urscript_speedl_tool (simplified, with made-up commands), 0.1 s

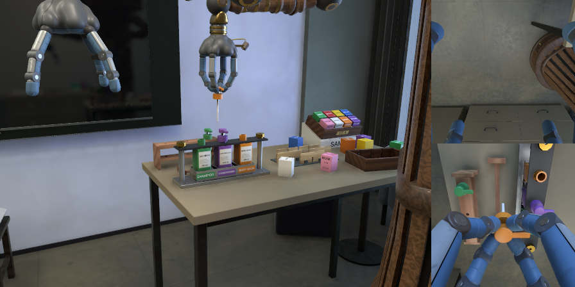R 8 110 1296, -1 100 1, -33 1 -94, 20, tips 0 -19 178, 19 0 179, 0 21 178, -20 0 179. L -317 58 807, 0 100 0, 34 0 94, 195, tips 0 110 179, 110 0 179, 0 -110 179, -110 0 179. Base. Camera 418, 0 24 97, 100 0 0

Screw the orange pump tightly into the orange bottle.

right: speedl(in_tool([0.217, 0.048, 0.006, 0.02, 0.00, 0.02]), a=5)
right: rq_move(248)
right: set_thumb([0.000, 0.000, 0.000])
right: set_index([0.000, 0.000, 0.000])
right: set_middle([0.000, 0.000, 0.000])
right: set_ring([0.000, 0.000, 0.000])
left: speedl(in_tool([0.000, 0.000, 0.000, 0.00, 0.00, 0.00]), a=5)
left: rq_move(0)
left: set_thumb([0.000, 0.000, 0.000])
left: set_index([0.000, 0.000, 0.000])
left: set_middle([0.000, 0.000, 0.000])
left: set_ring([0.000, 0.000, 0.000])
set_base([0.000, 0.000, 0.00])
